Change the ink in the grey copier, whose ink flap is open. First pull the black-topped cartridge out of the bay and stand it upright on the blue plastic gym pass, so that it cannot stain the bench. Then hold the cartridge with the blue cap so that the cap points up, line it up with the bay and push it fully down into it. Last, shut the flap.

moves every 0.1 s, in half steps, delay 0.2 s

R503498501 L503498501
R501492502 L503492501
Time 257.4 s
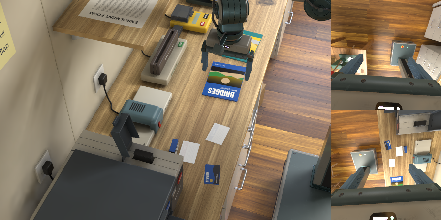C547 R537743511500600500406500533110e531670599 L729743431500600500406500533110e774641494

R501478502e501478497 L503478501e497480499
R501458504e502460499 L503460503e497462499
R503442503e504442499 L501442504e497446499
R503436503e504436499 L501438504e496442501
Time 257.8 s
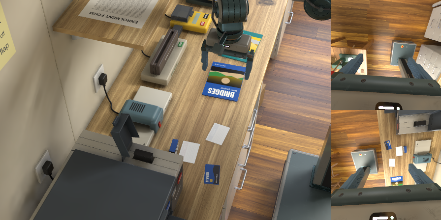C547 R536740510500600500406500533110e532668599 L729741431500600500406500533110e774638495

R503440503e503440497 L501440504e497444499
R501454502e497452497 L503456501e497452492
L503474501
hold
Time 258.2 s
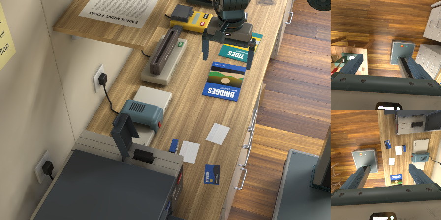C547 R537731511500600500406500533110e532659600 L729731432500600500406500533110e774629495

R503496501
hold
hold
hold
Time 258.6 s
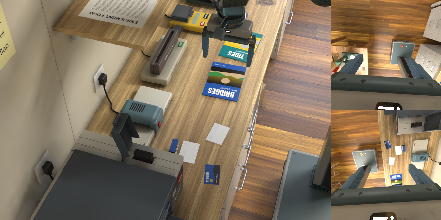C547 R537730510500600500406500533110e531657599 L729731431500600500406500533110e774628494

R494484506496504499460
R483470506491508499460
R468448507484516497460
R455428509478522497460
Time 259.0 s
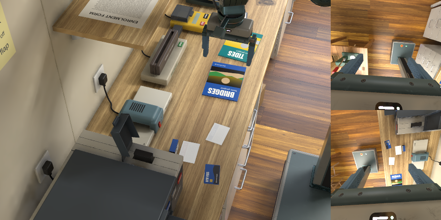C547 R536728511500600498406501535104e530660601 L729730431500600500406500533110e774628494

R446412510469526496463
R442406509465530495500
R441408506462530494500
R438410504462530494500
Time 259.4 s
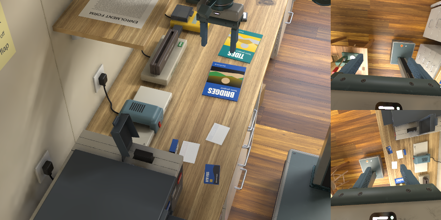C547 R528716511502599483412509546055e526676610 L729730431500600500406500533110e774628494

R436416499462528494500
R434420493463528491500e466616467
R432428485463530491500e470600455
R429434478463530490500
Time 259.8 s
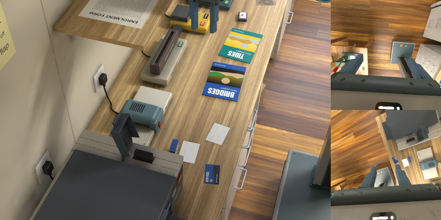C547 R517702511501593463421524556045e520697610 L729730432500600500406500533110e774628494

R426446468464532489500e504490505
R423456459468534488500e523424536
R420474445474538486500e540374548
R420494434480540484500e539360522
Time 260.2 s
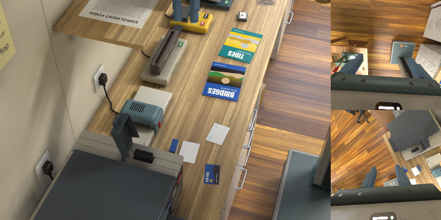C547 R505693506500584446433540563045e519700608 L728730431500600500406500533110e774628494

R421526423487540481500
R423558417496540482500
R430586420505540484500
R438608430512538485500
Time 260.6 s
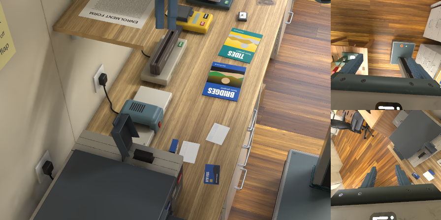C547 R492696495496579439453552571045e524679609 L729730432500600500406500533110e774628494

R451622445516536486500
R463630460519534487500
R473634476521532488500
R481638488523530488500
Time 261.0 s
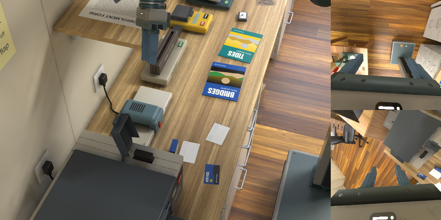C547 R483714484491585447473549583045e525667597 L728731431500600500406500533110e774628494

R487642498524528490500
R489644506525528492500
R492644513525528492500
R494644521526528491500
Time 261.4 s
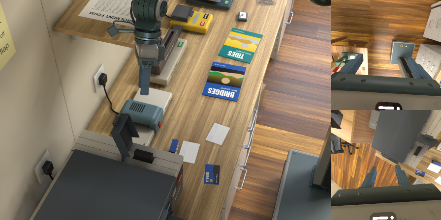C547 R480737483489591461490538592045e523665584 L729730432500600500406500533110e774628494

R500642530526528491500
R502638535525528493500
R503636541525526493500
R503636546523526494500
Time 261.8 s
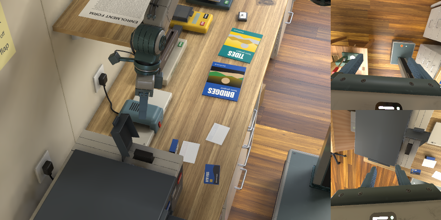C547 R478761486489596476506525597045e521668573 L728730431500600500406500533110e774628494

R502636548523526494500
R500634549523528494500
R495628548523526494500
R493618542520524495500
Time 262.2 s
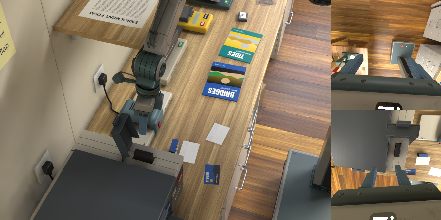C547 R478783493490599491521511597045e520673562 L729730432500600500406500533110e774628495

R495594535516518497500
R498566524510512499500
R499534515
hold
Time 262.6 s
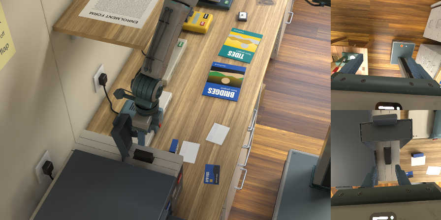C547 R477800499492600502532501595045e519680550 L728730431500600500406500533110e774628495

R502500506
R503496503500500500500
hold
hold
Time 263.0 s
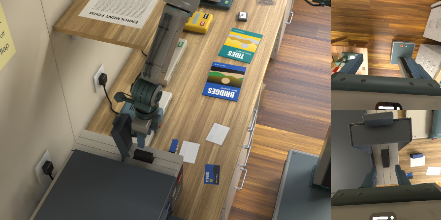C547 R477802500492600503533500594045e519682549 L729730432500600500406500533110e774628495

hold
hold
hold
R506494504
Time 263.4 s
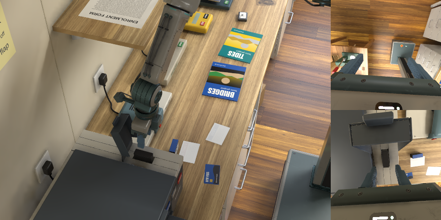C547 R477802500492600503533500594045e519682549 L729730431500600500406500533110e774628495

hold
hold
R503494503
hold
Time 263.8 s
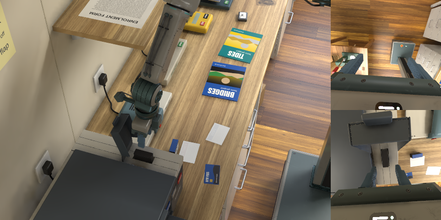C547 R477802500492600503533500594045e519681549 L729730432500600500406500533110e774628495

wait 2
R503500501 L503502503
R503510501e502516493 L503512503e497514497
R503528501e502534493 L503530503e497532497
R503548501e501550491 L503550501e496548495
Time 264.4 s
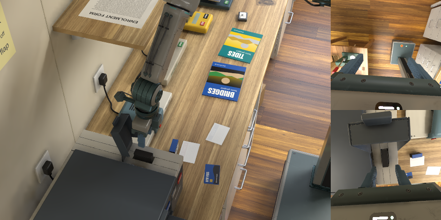C547 R477802500492600503533500594045e519682549 L729731432500600500406500533110e774628494

R503562501e502560487 L503562501e497558491
R503560501e501560489 L503562501e497558491
R503558501e501558491 L503560501e497556492
R503550501e501556496 L503552501e497554497
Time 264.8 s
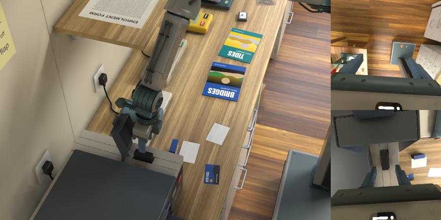C547 R477812500492600503533500594045e519690548 L729740431500600500406500533110e774636494

R503540503e501550502 L503542503e495552504
Re501534504 Le493536504
hold
hold
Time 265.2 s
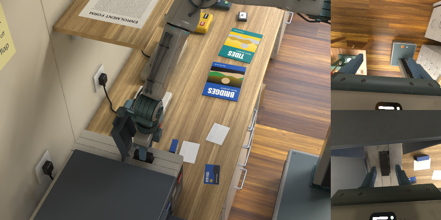C547 R477819500492600503533500594045e519698549 L729748431500600500406500533110e774645494

hold
hold
hold
R498504501
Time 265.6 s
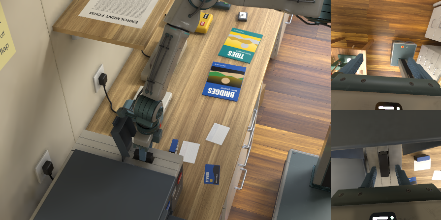C547 R477819500492600503533500594045e519699549 L729748432500600500406500533110e774645495

R496512501
R494518502
R494518500
R496512501
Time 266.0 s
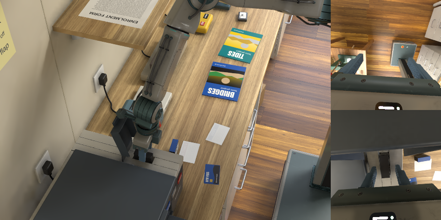C547 R476821500492600503533500594045e519700548 L729748431500600500406500533110e774645495

hold
R501500502
R503498501500500500460
R503496501500500500460
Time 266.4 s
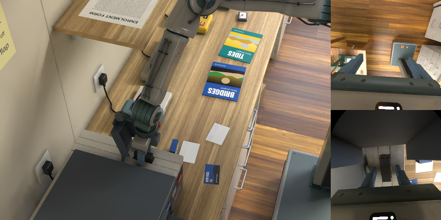C547 R475823500492600503533500594045e519701546 L728748431500600500406500533110e774645495

R503496501500500500460
hold
hold
R503498503500500500469
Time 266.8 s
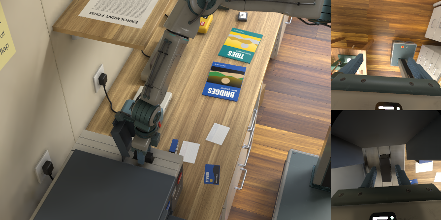C547 R475823500492600503533500594031e519701546 L729748432500600500406500533110e774645495

hold
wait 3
R501496502 L503498501
R501488502e502492493 L503488501e497490497
R501470502e502476493 L503472501e497474497
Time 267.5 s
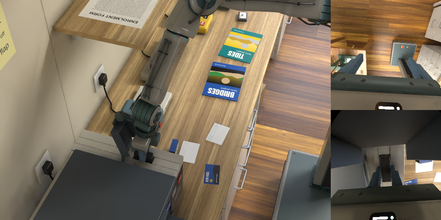C547 R475823500492600503533500594021e519701546 L729748431500600500406500533110e774645495

R503450501e501456497 L503452501e497456499
R503434501e501442502 L503438503e496444501
R505430502e501440502 L505434502e494440502
R503432503e502442499 L505436502e496442499
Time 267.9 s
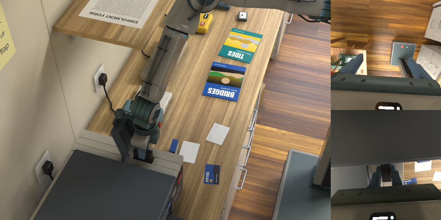C547 R475817500492600503533500594021e519696547 L728742431500600500406500533110e774640495

R503438503e501444496 L503440503e495444498
R503448501e502450489 L503450501e497446492
R502466499e501464485 L503468501e496458489
L503484501
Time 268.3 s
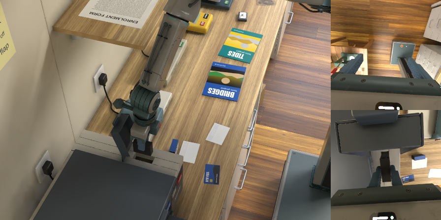C547 R475807500492600503533500594021e519686547 L729732432500600500406500533110e774631496

hold
hold
hold
hold
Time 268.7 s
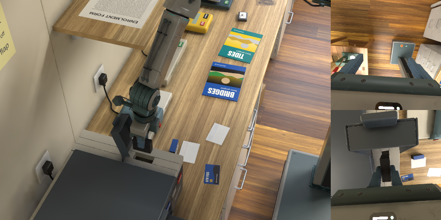C547 R475806500492600503533500594021e519684546 L729731431500600500406500533110e774628495

hold
R511494507504498499500
R519496512509494495500
R538496525518488492500
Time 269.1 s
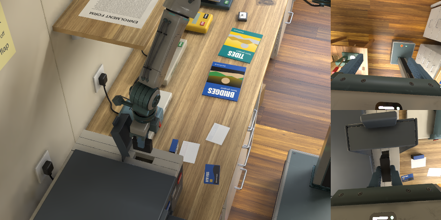C547 R475806500492600503533500594021e519684546 L729730432500600500406500533110e774628495

R553498537525482487500
R572500549530474488500
R585502556532468487500
R594504559529462492500
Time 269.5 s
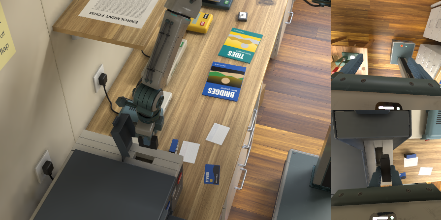C547 R482806505497599514524487596021e520683545 L728730431500600500406500533110e774628495

R597502555528458497500
R598502551524456502500
R595500548521454506500
R588502548515454507500
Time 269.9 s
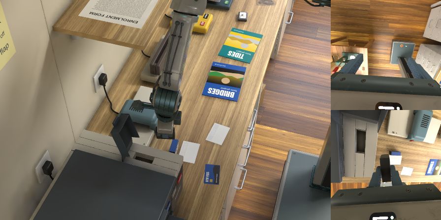C547 R497807514494596529503471596021e520680546 L729730432500600500406500533110e774628495

R581504546511452509500
R578510547507452508500
R574516549503450508500
R571524547498450505500
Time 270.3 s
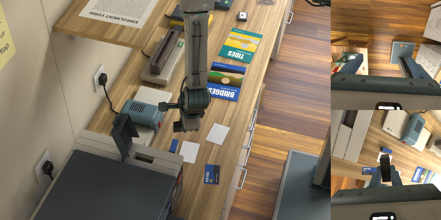C547 R510808521482593533479463591021e520678548 L729730431500600500406500533110e774628495

R571532547492452501500
R573542547485452499500
R575550546479454494500
R578556547474458492500
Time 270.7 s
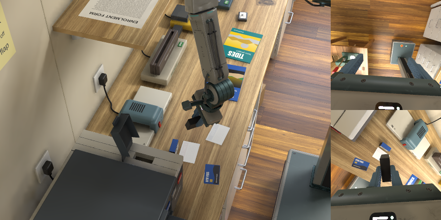C547 R521813529472593524456465583021e517683555 L729730431500600500406500533110e774628495

R579560547471460489500
R581562551466464488500
R581560551464468489500
R569550546468474494500e511598650
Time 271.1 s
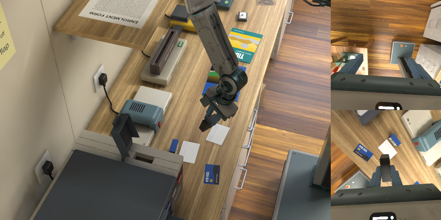C547 R534823536474596504436480574021e513697575 L729730431500600500406500533110e774628495

R554538541474482498500e518572614
R541528534478486499500e521556592
R538524529481488500500e542572629
R537528534480486505500e575600677
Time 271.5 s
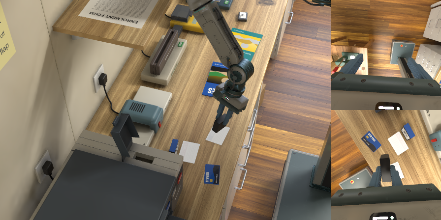C547 R543831543477596485427493568021e515711597 L729730432500600500406500533110e774628494

R540534541478486510500e607620702
R536540545478484516500e641632701
R533540540482484523500e666638682
R522542520489486525500
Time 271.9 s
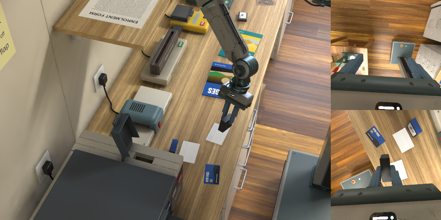C547 R548837549476593473422498562021e529728626 L728730431500600500406500533110e774628494

R511544494500488523500
R495546468508488518500
R482548443517488511500
R470548426523486500500
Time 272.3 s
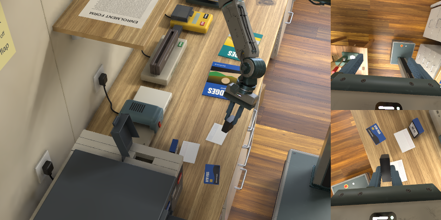C547 R551844550466588468418490557021e555751645 L729730432500600500406500533110e774628494

R461546410530486488500
R453536406532484476500
R449526406531482468500
R448514410528480465500
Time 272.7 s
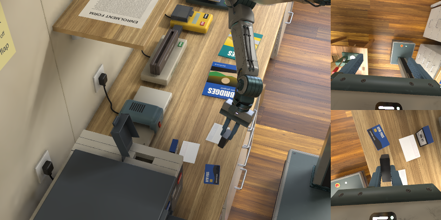C547 R545852537471593479414484548021e563774635 L729730431500600500406500533110e774628494

R447506414522478465500
R453500425515480470500
R463498443507484478500
R477498464504490486500
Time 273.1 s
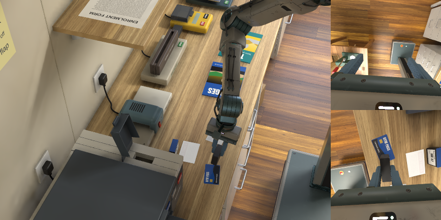C547 R536854523491599491407495537021e557784616 L729730431500600500406500533110e774628494

R488498483
R496496493499498498500
R500496500
hold
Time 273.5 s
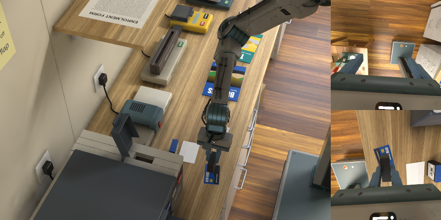C547 R533854518498600492405500532021e555786610 L729730431500600500406500533110e774628494

hold
hold
hold
R501498502
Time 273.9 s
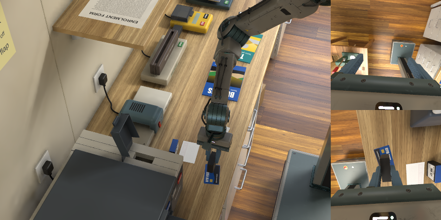C547 R533854518497600492405500532021e555786610 L729730431500600500406500533110e774628494

R499500503
hold
hold
hold
R505506496
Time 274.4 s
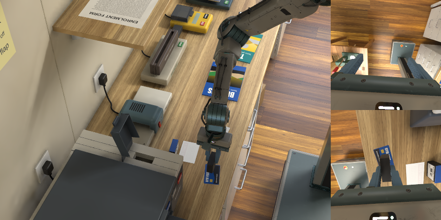C547 R533854518497600492405500532021e555786610 L729730431500600500406500533110e774628494

R506516494
R508532493500502500500
R505542496
R504542499
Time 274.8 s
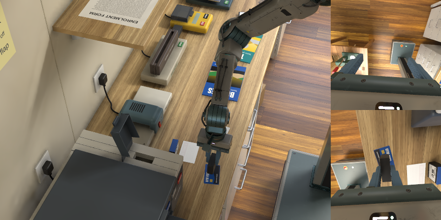C547 R534857517498600492405500533021e558788609 L729730431500600500406500533110e774628494

R503536501501500502500
R501524502
R501514502500500500525
hold
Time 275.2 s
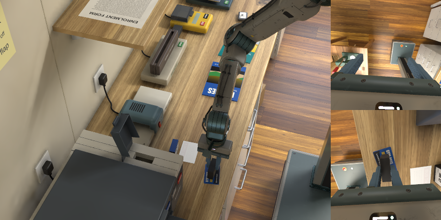C547 R534864517497600492406500533021e562792607 L729730431500600500406500533110e774628494

R500502500500500500500
hold
hold
hold
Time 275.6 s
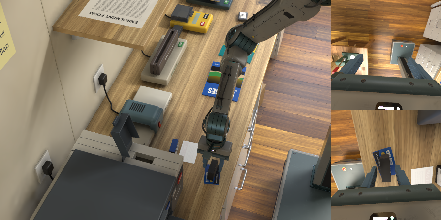C547 R534865517497600492406500533046e562792606 L729730431500600500406500533110e774628494

hold
hold
R501486504
R501472504
R494448508
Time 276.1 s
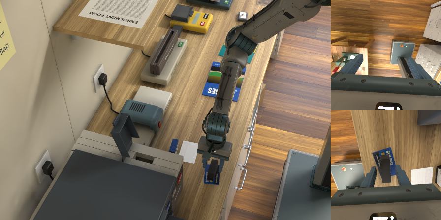C547 R534864517497600492406500533046e562792606 L729730431500600500406500533110e774628494

R482430515500498500500
R458424531500496500500
R433432551500492500500
R413454566500492500500
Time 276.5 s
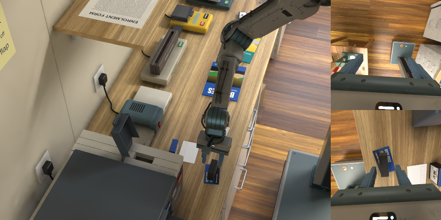C547 R531855519497600492405500532046e555785610 L729730431500600500406500533110e774628494

R401474574500492500500
R398490577500492500500
R398498577500492500500
R404508573500492500500
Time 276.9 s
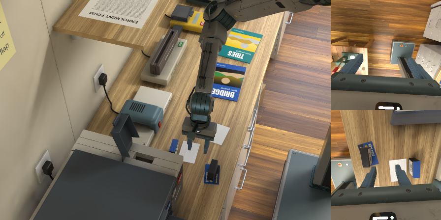C547 R516850529497600492404500528046e540766617 L729730432500600500406500533110e774628494

R415516565500492500500
R437520549
R457518534498496501500
R479512520
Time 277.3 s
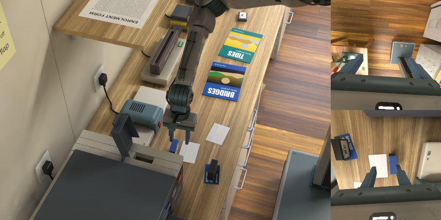C547 R502852540498600492403500524046e534755618 L729730431500600500406500533110e774628494

R491504510
hold
hold
hold
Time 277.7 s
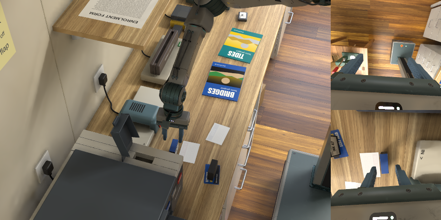C547 R499854542498600491403500523046e534755618 L729730431500600500406500533110e774628494

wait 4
R506508498
R509520497500502500500
R509536497
R508544497
